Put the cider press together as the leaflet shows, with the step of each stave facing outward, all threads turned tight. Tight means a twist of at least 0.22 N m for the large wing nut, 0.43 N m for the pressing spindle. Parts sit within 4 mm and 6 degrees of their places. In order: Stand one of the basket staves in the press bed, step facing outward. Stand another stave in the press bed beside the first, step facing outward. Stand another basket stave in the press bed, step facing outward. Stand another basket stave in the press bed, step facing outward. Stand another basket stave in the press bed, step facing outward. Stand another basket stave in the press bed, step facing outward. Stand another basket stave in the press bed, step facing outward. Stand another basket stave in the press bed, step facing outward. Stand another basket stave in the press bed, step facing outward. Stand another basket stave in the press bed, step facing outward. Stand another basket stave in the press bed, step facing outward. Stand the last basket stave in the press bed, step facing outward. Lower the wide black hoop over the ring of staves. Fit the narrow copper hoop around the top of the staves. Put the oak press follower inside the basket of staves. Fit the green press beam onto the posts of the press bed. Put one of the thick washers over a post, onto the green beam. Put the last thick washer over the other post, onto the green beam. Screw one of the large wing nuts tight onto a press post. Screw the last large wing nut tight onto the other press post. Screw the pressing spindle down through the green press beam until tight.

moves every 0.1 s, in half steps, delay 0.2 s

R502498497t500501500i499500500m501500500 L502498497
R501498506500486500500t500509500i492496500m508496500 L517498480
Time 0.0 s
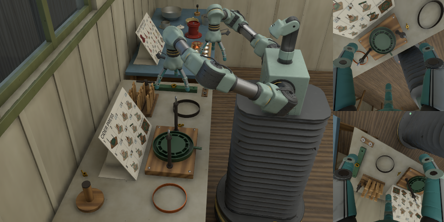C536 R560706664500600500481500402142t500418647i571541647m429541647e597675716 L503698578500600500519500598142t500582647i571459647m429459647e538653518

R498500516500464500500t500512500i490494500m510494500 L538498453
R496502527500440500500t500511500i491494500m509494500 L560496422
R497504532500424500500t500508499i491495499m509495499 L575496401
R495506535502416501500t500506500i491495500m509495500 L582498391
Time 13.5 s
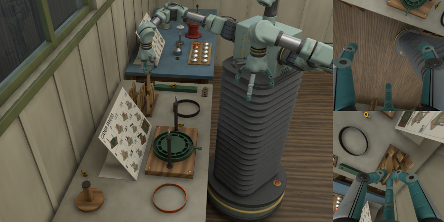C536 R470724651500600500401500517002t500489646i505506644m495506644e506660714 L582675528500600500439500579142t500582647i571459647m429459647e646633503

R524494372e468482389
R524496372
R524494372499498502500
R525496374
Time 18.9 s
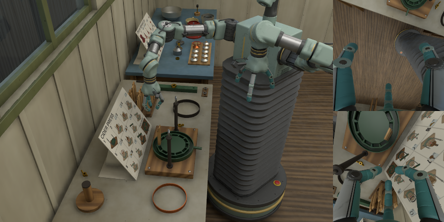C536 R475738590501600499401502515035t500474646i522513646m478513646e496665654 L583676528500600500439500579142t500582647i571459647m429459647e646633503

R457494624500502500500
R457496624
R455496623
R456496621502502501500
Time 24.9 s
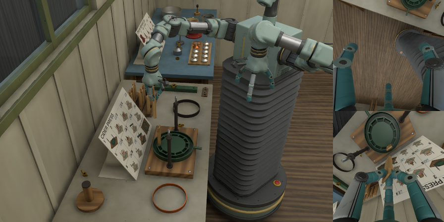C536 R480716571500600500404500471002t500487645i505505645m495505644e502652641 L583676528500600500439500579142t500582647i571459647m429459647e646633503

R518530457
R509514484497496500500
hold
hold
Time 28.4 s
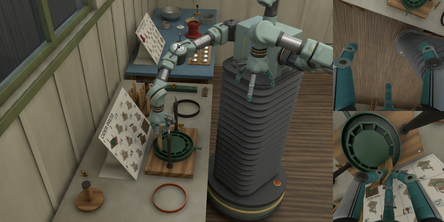C536 R484758558501600502407501464002t500487645i505505645m495505644e510680620 L583676528500600500439500579142t500582647i571459647m429459647e646633503

Rt500506497i493495495m507495496
Rt500499500i501500500m499500500
R502494504t500498500i502501500m498501500
R502470504t500497500i502501500m497501500
R501442508498502499500t500497500i503502500m497502500
R498416523497516500500t500488500i514507500m488506501
R498414545497534500500t500490501i514507501m488506502
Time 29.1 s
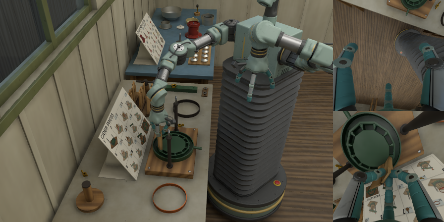C536 R485757558501600502407502464008t500484646i507506645m492506644e510680620 L583676528500600500439500579142t500582647i571459647m429459647e646633503

R495438573497556500500t500495500i511505501m490505502
R493470593496572499500m494502501
R491494604496584499500
R491502606494588498500i501500500e460512616
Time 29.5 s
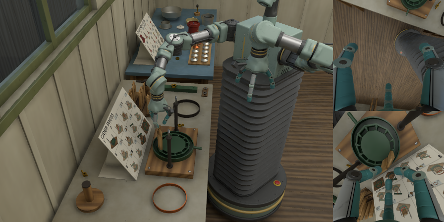C536 R484744563501600500402501481032t500474647i520512646m481512646e504670630 L583676528500600500439500579142t500582647i571459647m429459647e646633503

R492502605494588501500i501500500m499501500
R492504605494588501500
R493502603496586502500
R492502605496588502500
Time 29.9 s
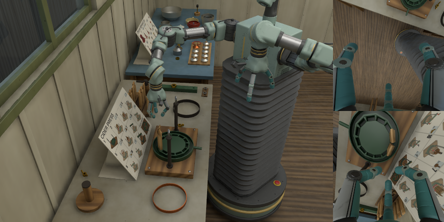C536 R482743581500600497405501532035t500475646i522513646m478513646e497670651 L583676528500600500439500579142t500582647i571459647m429459647e646633503

R492502605498588503500t500499500
R492502605498588503500
R493502603499588504500
R495502601499586504500
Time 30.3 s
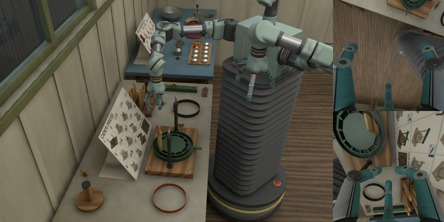C536 R481744599496600495434501575036t500474646i522513646m478513646e494671671 L583676528500600500439500579142t500582647i571459647m429459647e646633503

R495502601499586504500
R495502601499586504500
R492502602501588506500
R492502602501588506500
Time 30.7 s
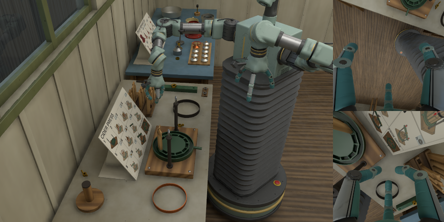C536 R479745617491600498481501598036t500474646i522513646m477513646e496673687 L583676528500600500439500579142t500582647i571459647m429459647e646633503

R492502602504588505500
R493502600504588505500
R493502600505588503500
R493502600505586503500
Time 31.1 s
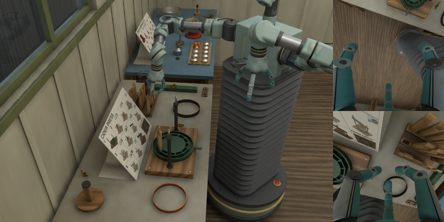C536 R477746636488599504534501594036t500474646i522513646m477513646e499675701 L583675528500600500439500579142t500582647i571459647m429459647e646633503

R492502602505586503500
R492502602505586503500
R492502602505588503500
R490502601506586502500
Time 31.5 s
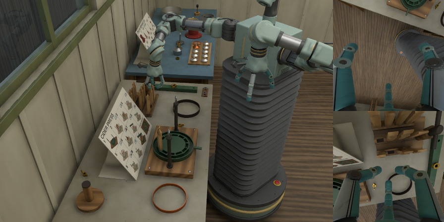C536 R476747654490599512577500563036t500474646i522513646m477513646e504676712 L583675528500600500439500579142t500582647i571459647m429459647e646633503

R490510601504586501500
R491522596506582499500
R495544577504566501500
R499562550504544501500
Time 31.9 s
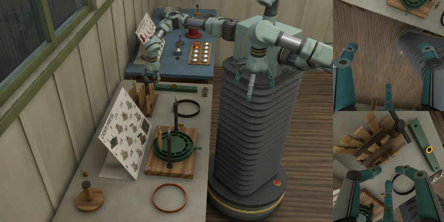C536 R474748672497598518599500515036t500474646i522513646m477513646e509676721 L583675528500600500439500579142t500582647i571459647m429459647e646633503

R502552526502522501500
hold
R502504501500502500500
hold
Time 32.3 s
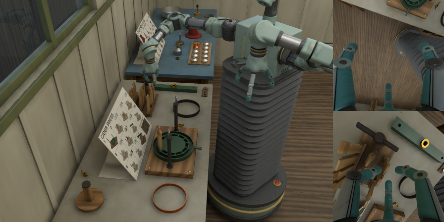C536 R473757683504598520598500483036t500474646i522513646m478513646e512679725 L582675528500600500439500579142t500582647i571459647m429459647e646633503

hold
R502510497t500503500i497498500m503498500
R503524495500498503500t500504500i496498500m504498500
R503536495i496498500m504498500
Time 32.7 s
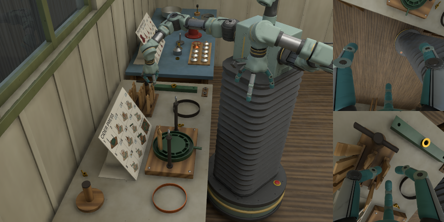C536 R473758683504598520598500482036t500474646i522513646m478513646e512679725 L583675528500600500439500579142t500582647i571459647m429459647e646633503

R504536498t500504500i496498500m504498500
R503524500500500500500t500504500i496498500m504498500
R503510500t500504500i496498500m504497500
R503500500t500504500i496497500m504497500
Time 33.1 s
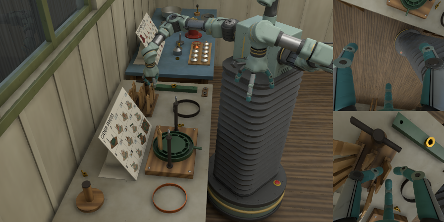C536 R473764682503598521598501482027t500478646i518511646m482511646e511681723 L582675528500600500439500579142t500582647i571459647m429459647e646633503

Rt500504500i496497500m504497500
Rt500504500i496497500m504498500
Rt500504500i496498500m504498500
Rt500504500i495498500m505497500
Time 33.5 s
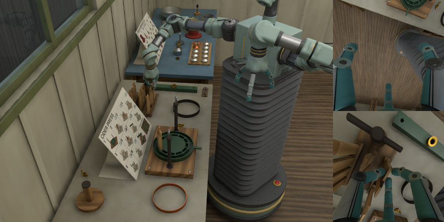C536 R473765682504598521598500482016t500483646i514508647m486508647e511682723 L583675528500600500439500579142t500582647i571459647m429459647e646633503

Rt500499500i495497500m500499500
Rt500504498i495496497m506496497
Rt500515492i485490489m517489488
Rt500524486i477486480m527484478
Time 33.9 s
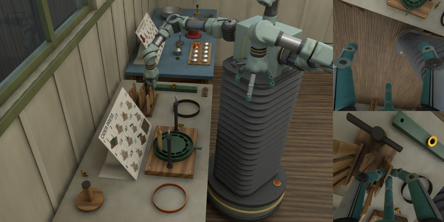C536 R473765682503598521598500482010t500485647i509506647m489507648e511682723 L583675528500600500439500579142t500582647i571459647m429459647e646633503

Rt500526484i477485480m529482475
Ri483485484m529481475
R502490501i484485485
R502462501m528480475
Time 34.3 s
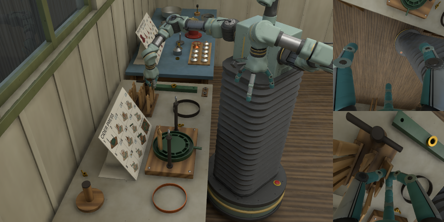C536 R473765682504598520598500482004t500487646i501505643m491507646e511682723 L582675528500600500439500579142t500582647i571459647m429459647e646633503

R503426500i485484486
R503390500
R503372500i484483485m528483476
R503362500i480485481m527484477
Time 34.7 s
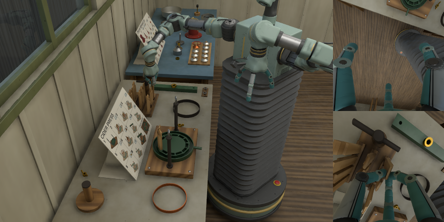C536 R473758682503598520598500482002t500487646i502504643m492505645e511680724 L582675528500600500439500579142t500582647i571459647m429459647e646633503

R502362497
R504364483501508498500t499524485i479485480
R508376464501516498500t499523485
R511406429501532498500t499523485e463462442
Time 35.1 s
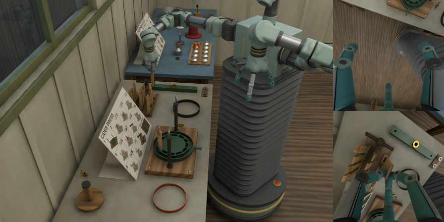C536 R473735682503598520598501482002t500487646i502505643m492505645e513674727 L583675528500600500439500579142t500582647i571459647m429459647e646633503

R515438398500546500500t499523485
R517470375502556501500t499523485
R520488367500560500500t499521487i482486483m524485480
R520498365501560498500t499523485i480485481m527484477
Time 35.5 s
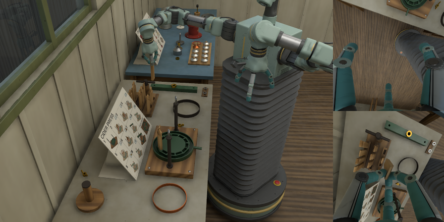C536 R475719669507598519593500462002t500487646i502505643m492505645e508668720 L583676528500600500439500579142t500582647i571459647m429459647e646633503

R520500367500560500500t499523485
R520500367500560500500t499523485
R520500367500562500500t499523485
R520500367498562499500
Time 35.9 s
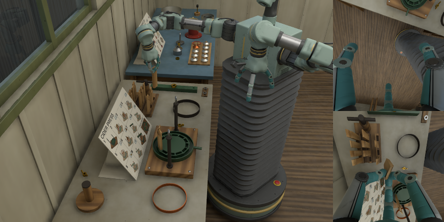C536 R477719645514598516573501432002t500487646i502505643m492505645e500669702 L582676528500600500439500579142t500582647i571459647m429459647e646633503

R520500367499562502500e481520389
R520500367499562502500
R520500367499562502500
R520500367498562499500
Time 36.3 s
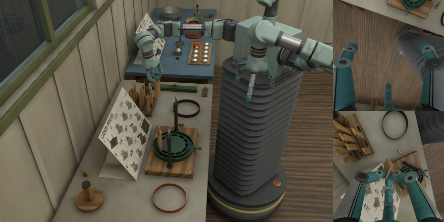C536 R480720622519598510543501410002t500487646i502505643m492505645e495673683 L583675528500600500439500579142t500582647i571459647m429459647e646633503

R520502367500560500500
R520500367499560502500e513512384
R519500369499560502500
R519498369499562502500
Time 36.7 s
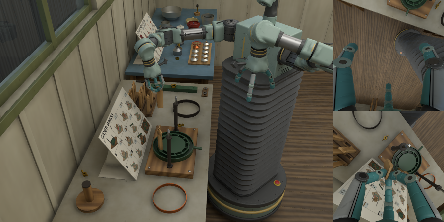C536 R484720597522598503507501400002t500487646i502505643m492505645e495677664 L583676528500600500439500579142t500582647i571459647m429459647e646633503

R519500369499562502500
R520500367499562502500
R521500370499560502500
R518500381499556502500
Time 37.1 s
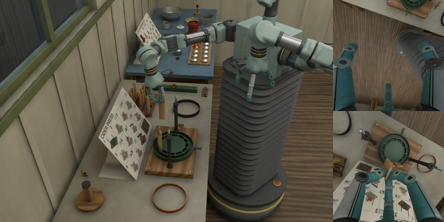C536 R486720573520598495470501405002t500487646i502505643m492505645e499678644 L583676528500600500439500579142t500582647i571459647m429459647e646633503

R515500398499548502500
R511498436497532500500
R505498472
Rt499521487i482486483m524485480
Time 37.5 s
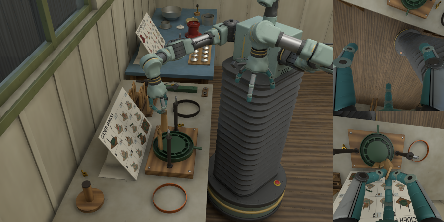C536 R489721552518598489441502419002t500487646i502505643m492505645e508677624 L583676528500600500439500579142t500582647i571459647m429459647e646633503

R501498506t499516491i487489489m519488486
R501496506499500502500t499516491
Rt499517491
Rt499517491
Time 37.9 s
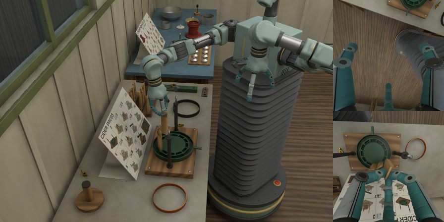C536 R489721550517598487438501422002t500487646i502505643m492505645e510677620 L583675528500600500439500579142t500582647i571459647m429459647e646633503

R502500504500502500500
R499510509500506500500t499517490
R495524514501512498500t499517490
R493546517501514498500t499517490
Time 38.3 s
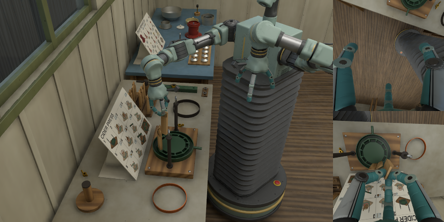C536 R489721550516598487437500422003t500487646i502504643m492505645e510677620 L583676528500600500439500579142t500582647i571459647m429459647e646633503

R494568515501514498500t499517490
R498588510
R501598506
R502592504
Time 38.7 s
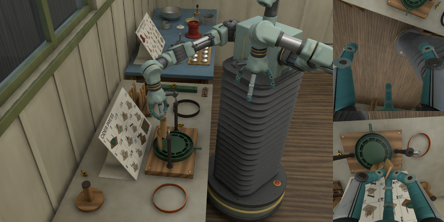C536 R488730552516598487431501428003t500487646i502504643m492505645e509683622 L583676528500600500439500579142t500582647i571459647m429459647e646633503

R503580502
R502560504
R502546504
R501536506
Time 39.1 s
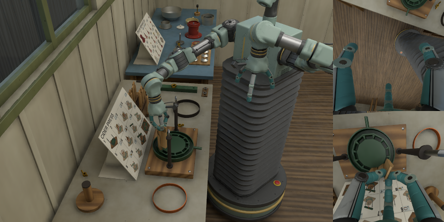C536 R488747552516598487431502428003t500487646i502504643m492505645e511693623 L583676528500600500439500579142t500582647i571459647m429459647e646633503

R504534505
R502534504
R502530504
R502520504
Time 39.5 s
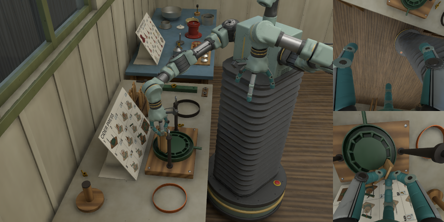C536 R488754552516598487431502428003t500487646i502504643m492505645e512697622 L583676528500600500439500579142t500582647i571459647m429459647e646633503

R502508504t499517491
Rt499517491
hold
Rt499517490
Rt499513493i490492492m515491490
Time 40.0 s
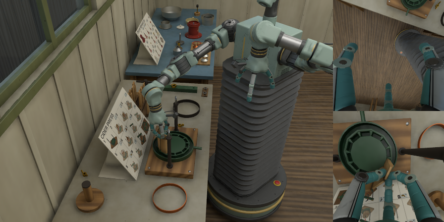C536 R488758552516598487431502428004t500486646i502505643m491505646e513699622 L583676528500600500439500579142t500582647i571459647m429459647e646633503

R502500504t500505498i496497498m505497497
Rt500499500i501500500m499500500
Rt500498500i502501500m498501500
R502494504t500497500i503502500m497501500
R502470504t500497500i503502500m497502500
R501438506t500488500i516507502m490506500
R497414522500492500500t500491500i516507503m490506501
R491410545500482500500t500495500m491505501
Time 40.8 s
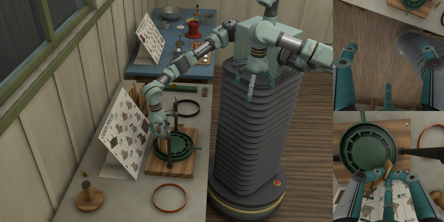C536 R488755552516598487431502428012t500482647i506507643m488507646e513698622 L583676528500600500439500579142t500582647i571459647m429459647e646633503

R477428577502468501500i506502502
R469454603502456504500i503501501
R462474620502448504500e457488585
R461480624502444504500
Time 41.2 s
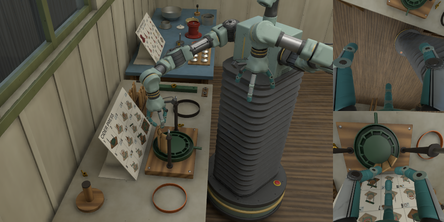C536 R485742560517598489440501420034t500474647i521513646m478513647e507692628 L583676528500600500439500579142t500582647i571459647m429459647e646633503

R463484626502442504500i501500500
R463484626504442505500
R463486626502444504500
R461488624501444506500
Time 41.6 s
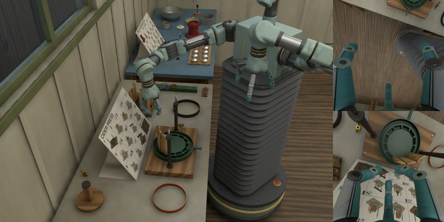C536 R478739582516599496470500404036t500474647i522513647m478513647e500689646 L583676528500600500439500579142t500582647i571459647m429459647e646633503

R461490624501444506500
R463494626501444506500
R463496626499444504500
R463496626499444504500
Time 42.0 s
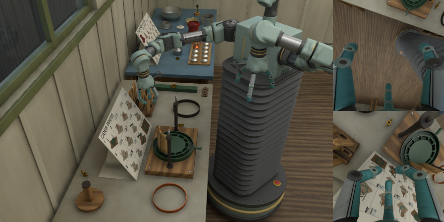C536 R471737604513599501504501400036t500474647i522513647m478513647e495685664 L583676528500600500439500579142t500582647i571459647m429459647e646633503

R461496624498444506500
R461498624498444506500
R461502624497444505500
R463506626498444503500
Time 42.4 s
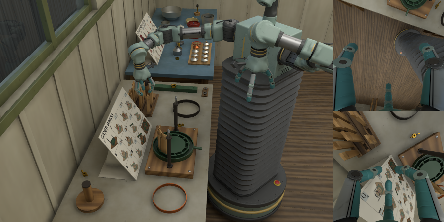C536 R464737626509600504538501407036t500474647i522513647m478513647e495681682 L583675528500600500439500579142t500582647i571459647m429459647e646633503

R464512624498444503500
R462518623497444505500
R464522621497444505500
R464524621497444505500
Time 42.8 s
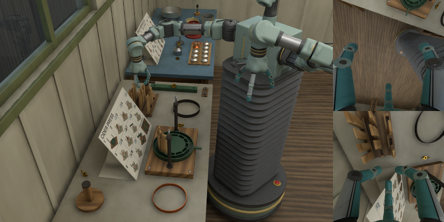C536 R457739648505600504567500425036t500474647i522513647m478513647e499679698 L583675528500600500439500579142t500582647i571459647m429459647e646633503

R464524621495444504500
R464526621495444504500
R466534618496446502500
R467544609496448502500
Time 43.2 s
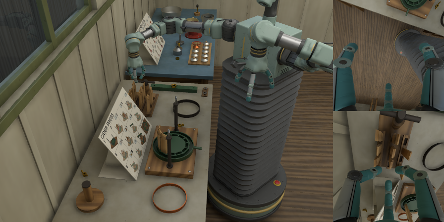C536 R450743669501600502588500452036t500474647i522513647m478513647e503679711 L583675528500600500439500579142t500582647i571459647m429459647e646633503

R477560582496462502500
R486570551499476502500
R497552522499488502500
R500526507
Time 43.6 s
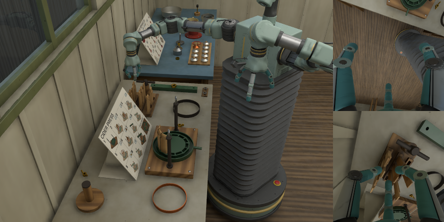C536 R444753687500600500598499478036t500474647i522513647m478513647e507681717 L582675528500600500439500579142t500582647i571459647m429459647e646633503

hold
hold
hold
hold
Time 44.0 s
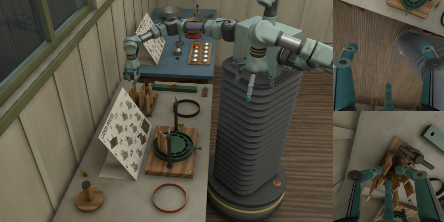C536 R443758688500600499598500482036t500474647i522513647m478513647e507684717 L582676528500600500439500579142t500582647i571459647m429459647e646633503

hold
R504496498
R503494495
R503494495
hold
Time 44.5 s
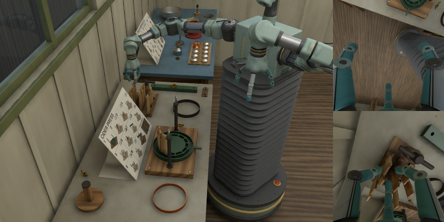C536 R444758688500600499598500482036t500474647i522513647m478513647e507684717 L582675528500600500439500579142t500582647i571459647m429459647e646633503

hold
hold
R503510500t500505500i496497500m504497500
R503526500502500501500
R503538500t500505500i496497500m505497500
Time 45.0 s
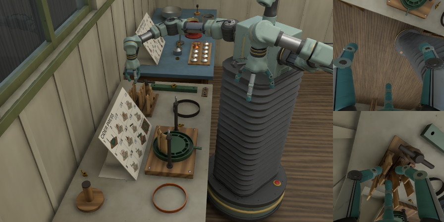C536 R444758688500600499598500482035t500475647i522513647m478513647e507684717 L582675528500600500439500579142t500582647i571459647m429459647e646633503

R503538500t500505500i495498500m505498500
R503524500t500505500i495498500m505498500
Rt500505500i495498500m505497500
Rt500505500i495497500m505497500
